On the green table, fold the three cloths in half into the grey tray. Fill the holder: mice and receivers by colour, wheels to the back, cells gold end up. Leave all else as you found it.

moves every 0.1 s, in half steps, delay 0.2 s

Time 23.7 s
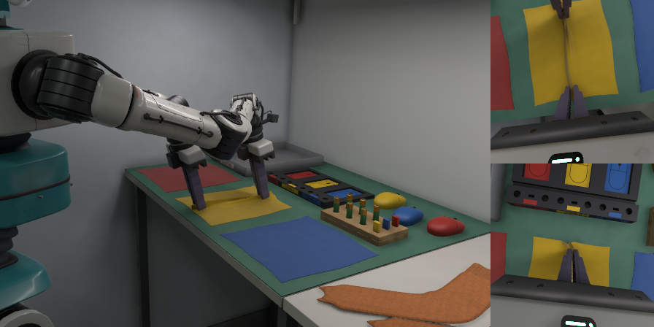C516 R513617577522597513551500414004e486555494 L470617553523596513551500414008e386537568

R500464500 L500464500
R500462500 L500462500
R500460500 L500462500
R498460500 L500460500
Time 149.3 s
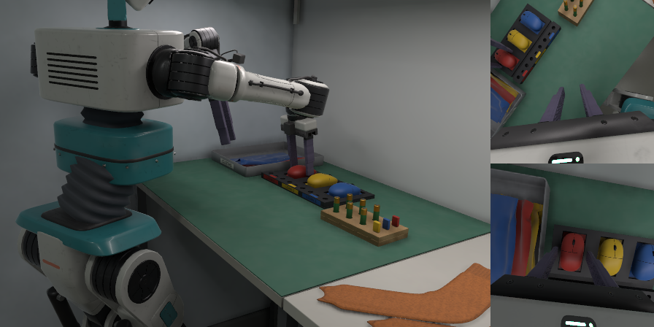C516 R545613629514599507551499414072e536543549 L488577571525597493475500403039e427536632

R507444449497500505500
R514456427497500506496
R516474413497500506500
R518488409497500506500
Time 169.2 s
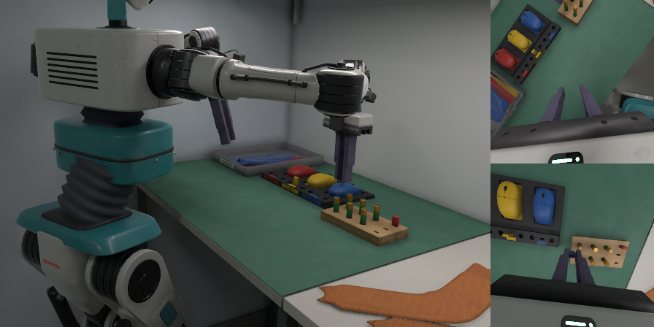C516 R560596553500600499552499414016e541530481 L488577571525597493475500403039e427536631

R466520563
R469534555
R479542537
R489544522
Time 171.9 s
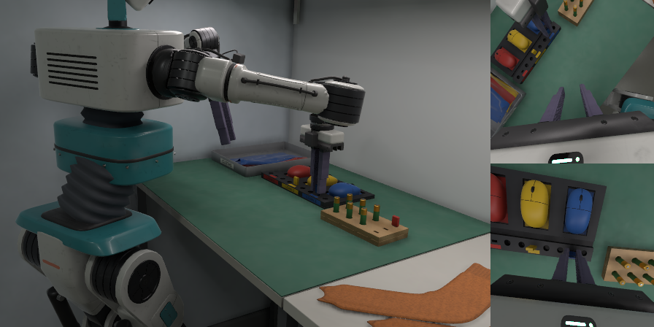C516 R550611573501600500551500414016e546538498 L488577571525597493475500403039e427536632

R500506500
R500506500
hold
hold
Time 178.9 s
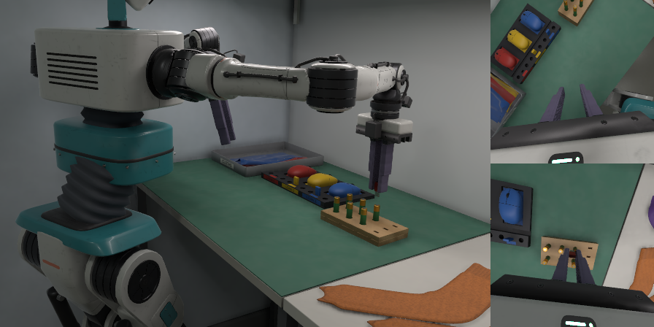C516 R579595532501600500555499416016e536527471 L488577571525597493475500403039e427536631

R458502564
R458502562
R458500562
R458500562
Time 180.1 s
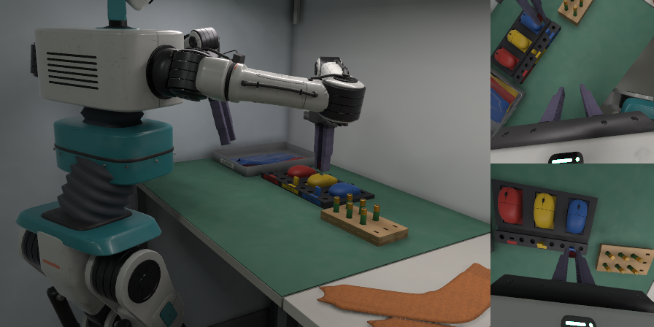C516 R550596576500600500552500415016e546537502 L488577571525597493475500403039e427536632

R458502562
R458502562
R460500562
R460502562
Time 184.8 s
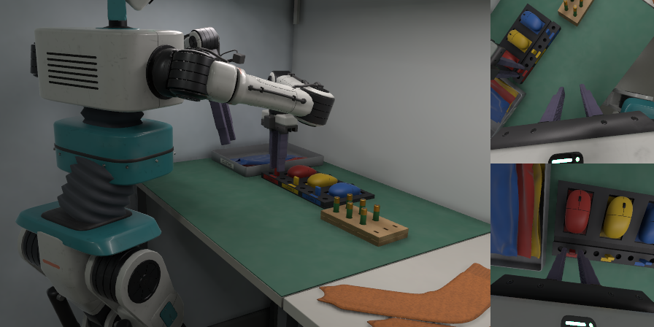C516 R524607616500600500551500414028e538547543 L488577571525597493475500403039e427536632

R522460451
R526478438
R530492435
R529498433
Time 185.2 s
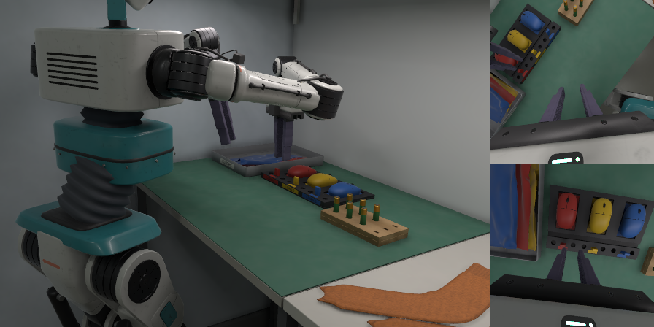C516 R528598608500600500551500414028e542542536 L488577571525597493475499403039e427536632

R529500431
R531502431
R531502431
R529500431
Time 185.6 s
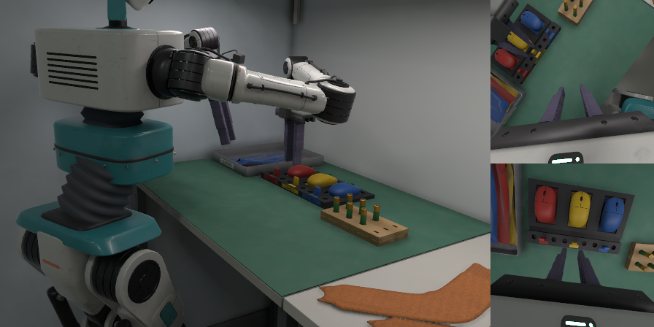C516 R534597592500600501551500414028e546541521 L488577571525597493475499403039e427536632

R529498433
R529500433
R529502433
R531500431
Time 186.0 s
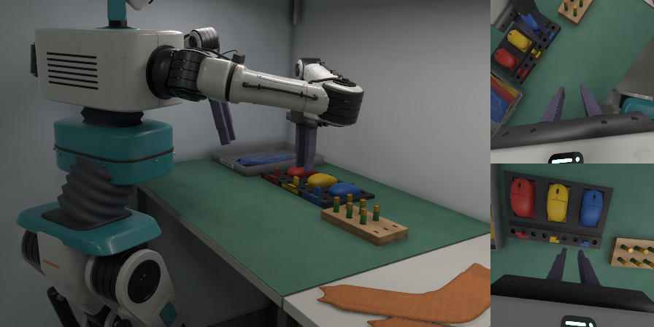C516 R541597577500600500551500414028e546539504 L488577571525597493475499403039e427536632

R531500431
R529500433
R531500433
R529500431
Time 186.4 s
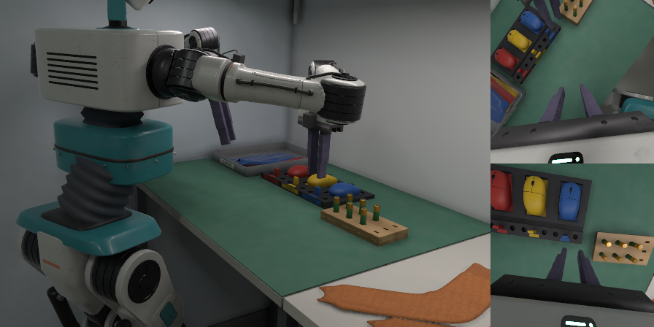C516 R546597564500600500551500414028e544535489 L488577571525597493475499403039e427536632

R529506431
R529516433
R523526446
R516534468
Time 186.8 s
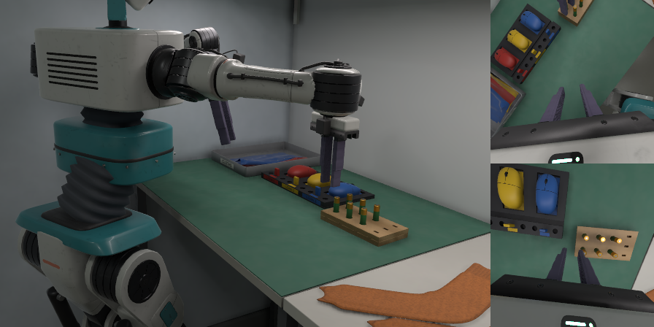C516 R554598547500600500551500414028e538529474 L488577571525597493475499403039e427536632

R508536485
R503532495
R500520498
R500508500
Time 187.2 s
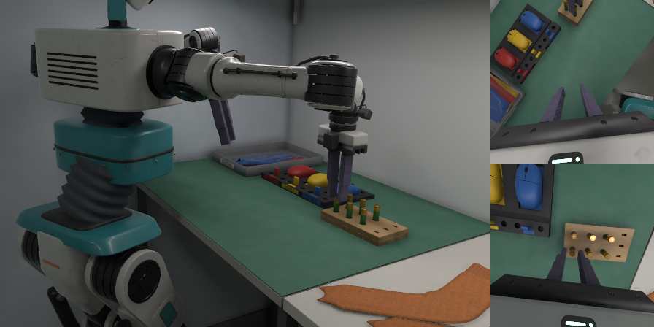C516 R556605540500600500551500414028e535526469 L488577571525597493475499403039e427536632

hold
hold
R500500500500500500497
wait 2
R500500500500500500497
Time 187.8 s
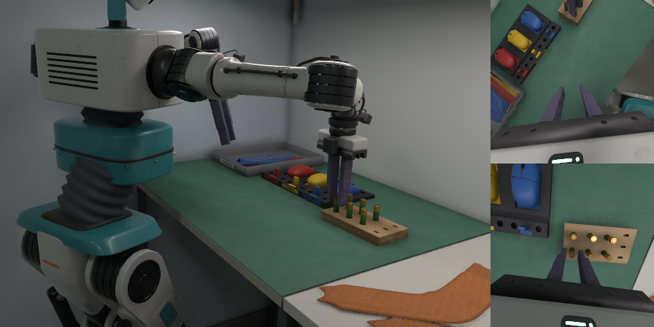C516 R556607540500600500551500414028e535526469 L488577571525597493475500403039e427536632

hold
R500500500500500500497
hold
R500500500500500500497
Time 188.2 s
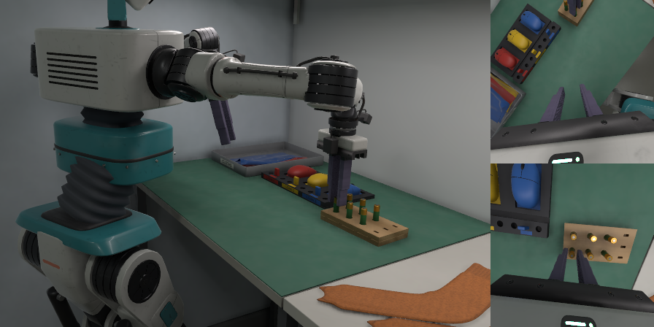C516 R556607540500600500551500414023e535526469 L488577571525597493475500403039e427536632

hold
R500500500500500500497
hold
R500500500500500500497
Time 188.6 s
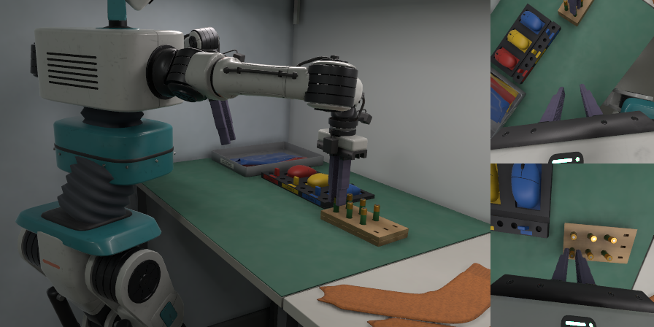C516 R556607540500600500551500414017e535526469 L488577571525597493475500403039e427536632

hold
R500500500500500500497
hold
R500500500500500500497
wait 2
R500494500
R500488500
R500484500
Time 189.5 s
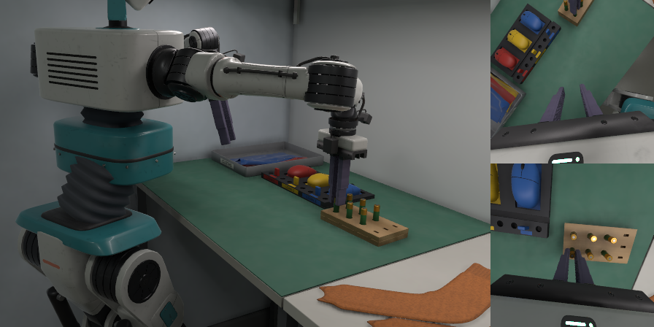C516 R556607540500600500551500414013e535526469 L488577571525597493475500403039e427536632

R498480502
R495468511
R491460521
R481462541
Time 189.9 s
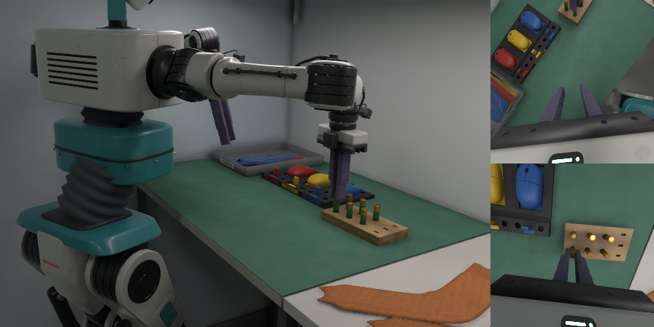C516 R556603540500600500551500414013e535526469 L488577571525597493475500403039e427536632

R474472558
R470484565
R469494569e527526563
R469500569e525518567
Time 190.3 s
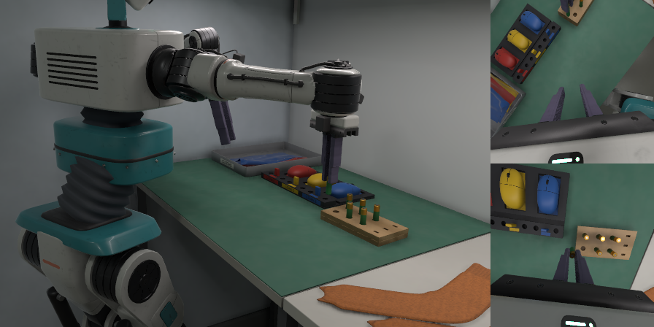C516 R552596551500600500551500414013e539529475 L488577571525597493475500403039e427536632

R469502569e521518568
R469500569e517520568
R469500569e512522575
R467500569e508520576
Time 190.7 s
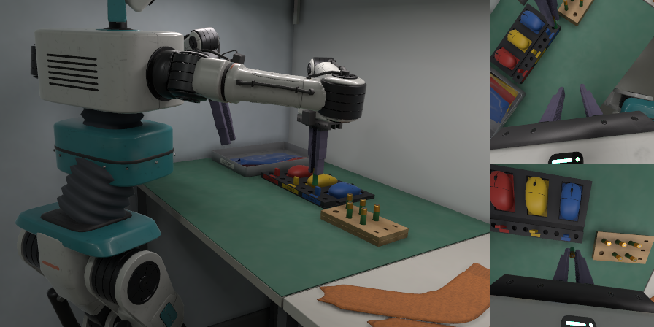C516 R545595566500600500551500414013e544534490 L488577571525597493475500403039e427536631

R467502569e504516576
R469502569e502512572
R469500569
R469500569
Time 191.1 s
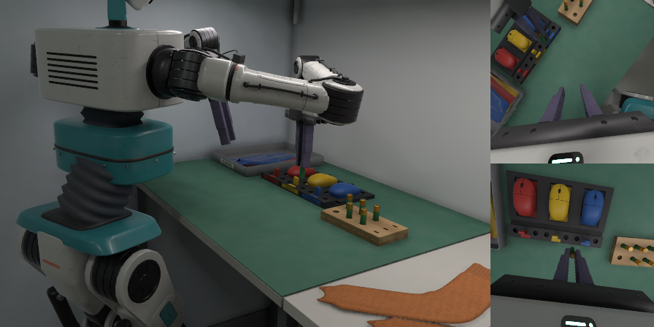C516 R538595582500600499551499414013e547539506 L488577571525597493475500403039e427536631

R469500569
R469502569
R469502569
R469502567
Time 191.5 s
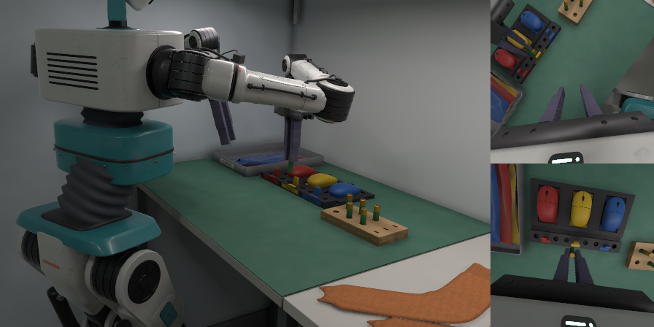C516 R531596597500600500551500414013e546541523 L488577571525597493475500403039e427536631

R469502569
R469506569
R468512565
R475522552
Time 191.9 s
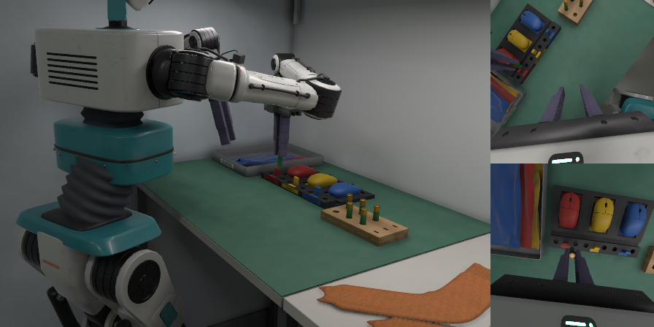C516 R525596611500600499551499414013e541542539 L488577571525597493475500403039e427536631

R485530536
R493530519
R497524506
R500514500
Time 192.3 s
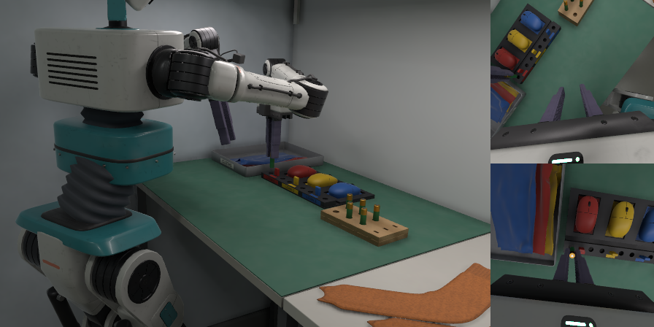C516 R520602623500600499551499414013e535544550 L488577571525597493475500403039e427536631

hold
hold
hold
hold
hold
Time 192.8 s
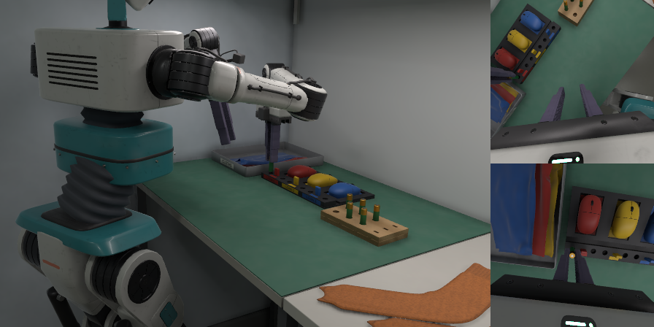C516 R520604623500600500551500414013e535545550 L488577571525597493475500403039e427536631

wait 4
R500502500
R500504500
R500506500
R500506500
R500508500
R500508500
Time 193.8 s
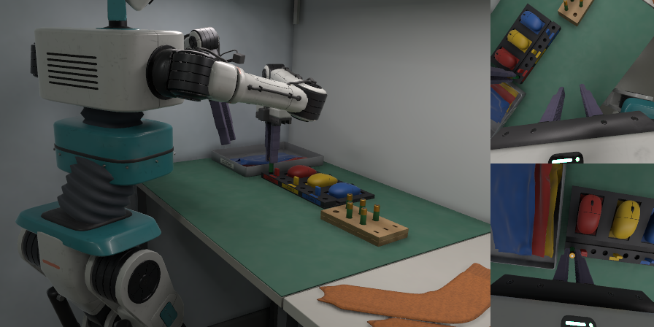C516 R520605623500600500551500414013e535546550 L488577571525597493475500403039e427536632

R500506500
R500506500
R500506500
R500506500e501494504
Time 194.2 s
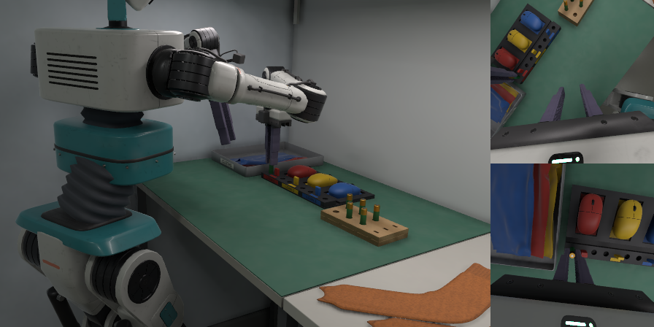C516 R520606623500600500551500414013e535546550 L488577571525597493475500403039e427536632

R500506500
R500506500500500500500
hold
R500502500
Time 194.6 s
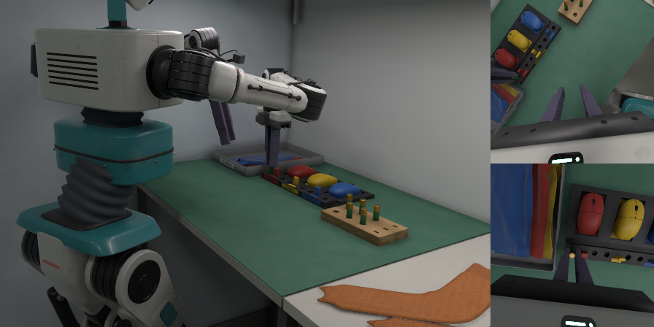C516 R520608623500600500551500414013e535546550 L488577571525597493475500403039e427536632

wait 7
R500500500500500500509
hold
hold
hold
hold
hold
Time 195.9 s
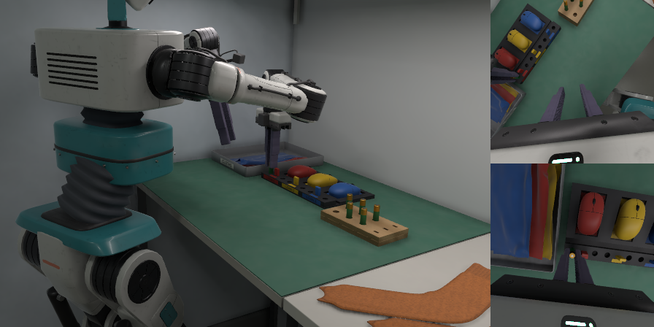C516 R520609623500600500551500414013e535546550 L488577571525597493475500403039e427536632

R500494500
R500482500
R501468496
R507458489
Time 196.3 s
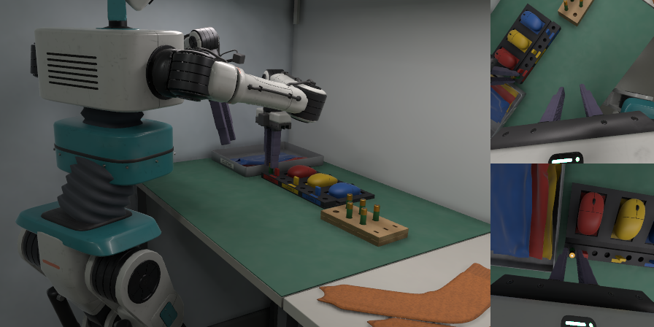C516 R520609623500600500551500414022e535546550 L488577571525597493475500403039e427536632

R517458476
R528466456
R536480441
R540490434
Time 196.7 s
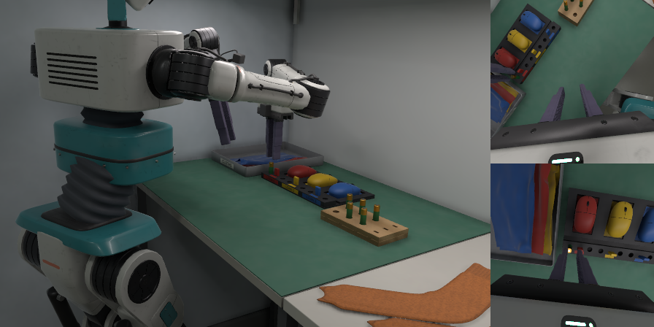C516 R521600620500600500551500414022e537543548 L488577571525597493475500403039e427536632

R540498434
R540500436
R540500436
R540500434e517488429
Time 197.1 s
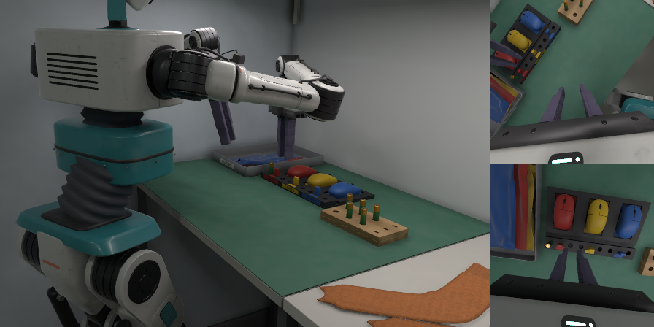C516 R530597606500600500551500414022e543542533 L488577571525597493475499403039e427536632

R540500434498500500503
R542500436
R540500436500500500504
R540500434
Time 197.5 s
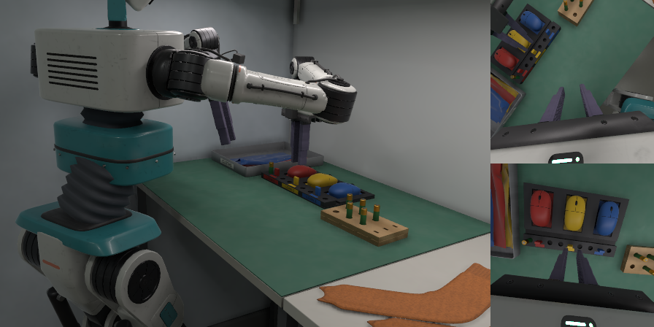C516 R539597592500600500551500414022e546540518 L488577571525597493475499403039e427536632

R540500434
R540500436498500500500
R540502434
R541500434
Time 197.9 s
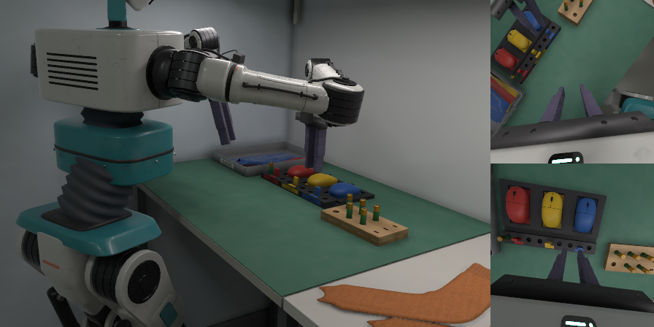C516 R547597577500600501551500414026e546538502 L488577571525597493475499403039e427536632

R542500436
R540500436
R540506436
R540514436
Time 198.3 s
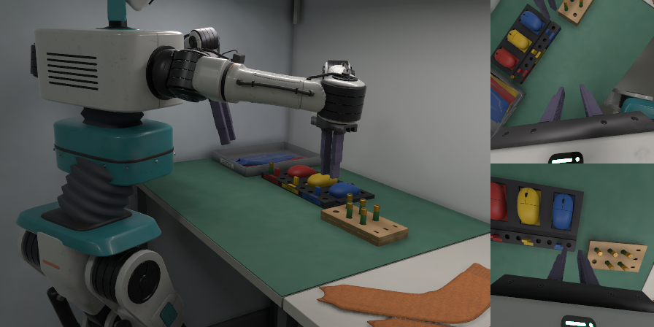C516 R556597562500600500551500414026e544535488 L488577571525597493475499403039e427536632

R533524445
R519534465
R510536485
R505532493
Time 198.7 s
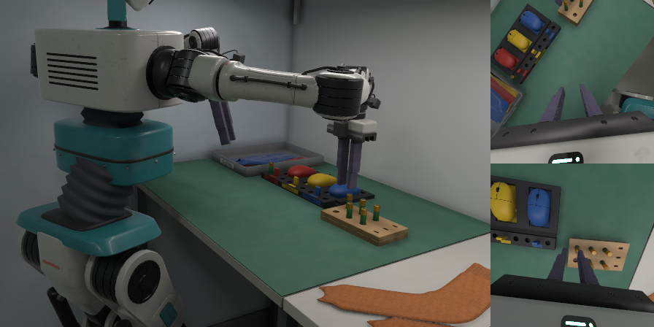C516 R564599550500600500551500414026e540531478 L488577571525597493475499403039e427536632

R502522498
R500510500
hold
hold
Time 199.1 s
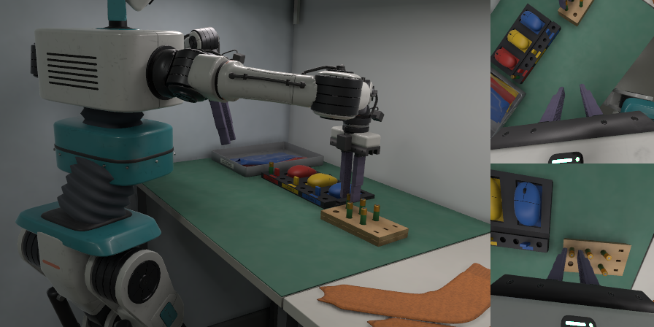C516 R566606546500600499551499414026e539531477 L488577571525597493475500403039e427536632

R500500500500500500497
hold
hold
R500500500500500500497
hold
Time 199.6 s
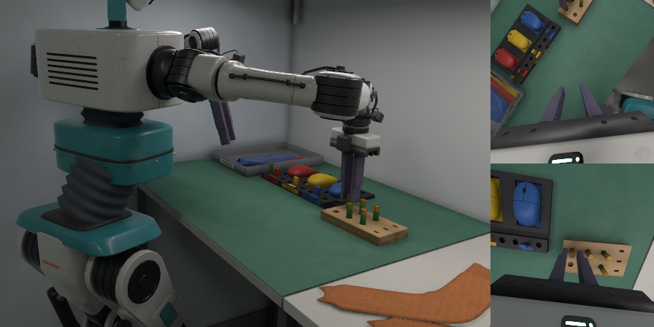C516 R566607546500600500551499414023e539531477 L488577571525597493475500403039e427536631

R500500500500500500497
hold
R500500500500500500497
hold
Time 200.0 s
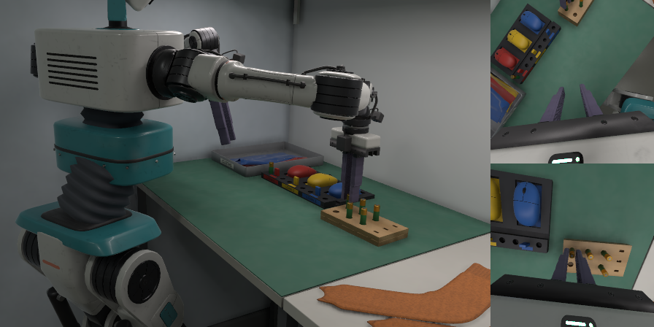C516 R566607546500600500551499414017e539531477 L488577571525597493475500403039e427536631

R500500500500500500497
hold
R500500500500500500497
hold
R500500500500500500497
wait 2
R500494500
R500488500
R500484500
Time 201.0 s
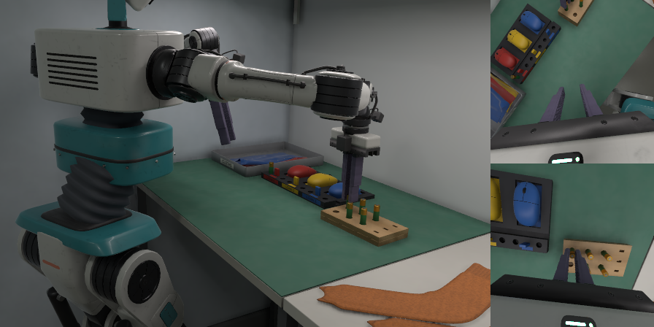C516 R566607546500600500551499414013e539531477 L488577571525597493475500403039e427536631

R498480502
R495468509
R489460520
R477464537
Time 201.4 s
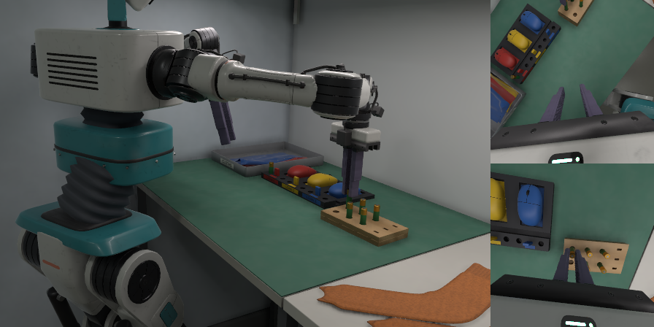C516 R565603547500600500551499414013e539531476 L488577571525597493475500403039e427536631

R467472553
R462484562e519512550
R460494564
R460498564
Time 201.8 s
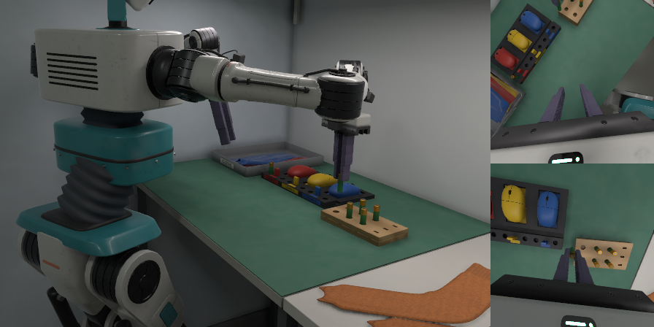C516 R560596556500600500551499414013e542533482 L488577571525597493475500403039e427536631

R460500564
R462500566
R460502566
R460502564
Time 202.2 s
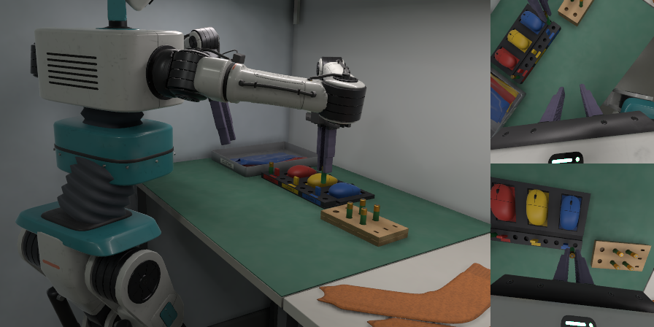C516 R552595569500600499551499414013e545536495 L488577571525597493475500403039e427536631

R460502564
R460502564
R460502564e496504563
R460500564
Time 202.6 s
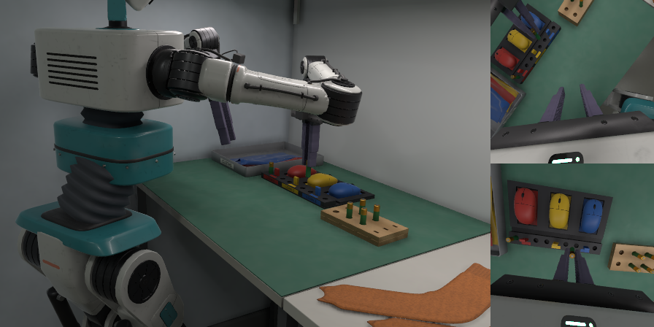C516 R544596583500600499551499414013e547540510 L488577571525597493475500403039e427536631

R460502564
R460508564
R464514559
R470522548
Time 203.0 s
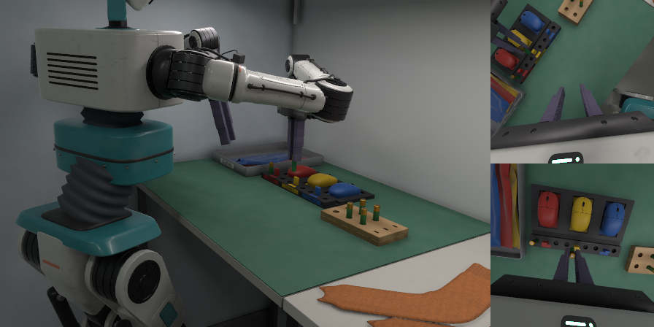C516 R534596600500600499551499414013e545541525 L488577571525597493475500403039e427536631

R478530533
R490530517
R497524506
R500514500
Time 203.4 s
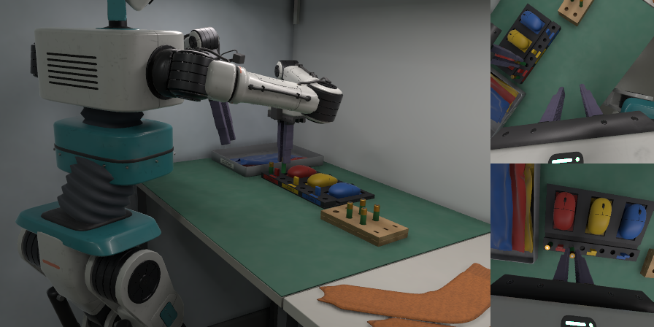C516 R528602609500600499551499414013e542544536 L488577571525597493475500403039e427536631

hold
hold
hold
hold
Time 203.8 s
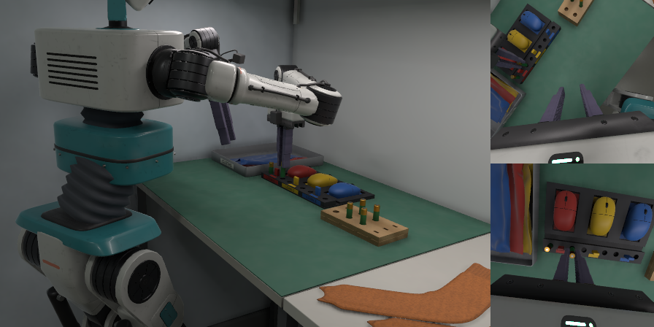C516 R528604609500600499551499414013e541545536 L488577571525597493475500403039e427536631

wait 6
R500504500
R500506500
R500506500
R500506500
R498506500
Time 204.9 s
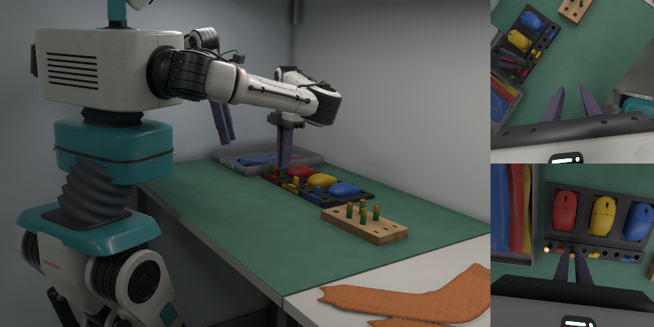C516 R528605609500600500551499414013e541546536 L488577571525597493475500403039e427536632

R500506500
R500506502
R500506500
R500506500
